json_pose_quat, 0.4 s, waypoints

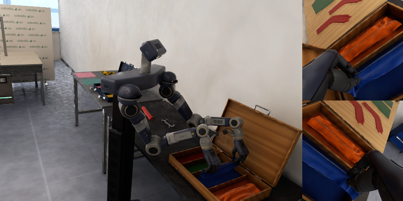R 515 5 979, -13 12 -98, 92 -35 -17, 0, tips 14 37 125, 22 50 126, 4 51 125, -12 47 122, -28 49 110. L 605 181 979, -18 2 -98, -84 51 17, 0, tips 16 -36 125, 20 -51 126, 4 -51 125, -13 -47 121, -28 -50 110. Base. Camera 788 -1175 1799, -48 80 -35, 84 53 8
{"right": {"position": [0.515, 0.005, 0.979], "rotation": [0.088, -0.821, -0.564, 0.020], "gripper": 0.000, "thumb": [0.014, 0.037, 0.125], "index": [0.022, 0.050, 0.126], "middle": [0.004, 0.051, 0.125], "ring": [-0.012, 0.047, 0.122], "little": [-0.028, 0.049, 0.110]}, "left": {"position": [0.605, 0.181, 0.979], "rotation": [0.074, 0.490, -0.867, -0.056], "gripper": 0.000, "thumb": [0.016, -0.036, 0.125], "index": [0.020, -0.051, 0.126], "middle": [0.004, -0.051, 0.125], "ring": [-0.013, -0.047, 0.121], "little": [-0.028, -0.050, 0.110]}, "base": [0.000, 0.000, 0.000]}

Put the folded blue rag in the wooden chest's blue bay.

{"right": {"position": [0.520, 0.011, 0.952], "rotation": [0.142, -0.829, -0.539, 0.048], "thumb": [0.018, 0.063, 0.114], "index": [0.020, 0.037, 0.120], "middle": [0.005, 0.046, 0.122], "little": [-0.028, 0.048, 0.110]}, "left": {"position": [0.616, 0.186, 0.952], "rotation": [0.103, 0.470, -0.870, -0.110], "thumb": [0.018, -0.062, 0.115], "index": [0.019, -0.036, 0.120], "middle": [0.005, -0.045, 0.122], "ring": [-0.013, -0.048, 0.122], "little": [-0.028, -0.049, 0.110]}}
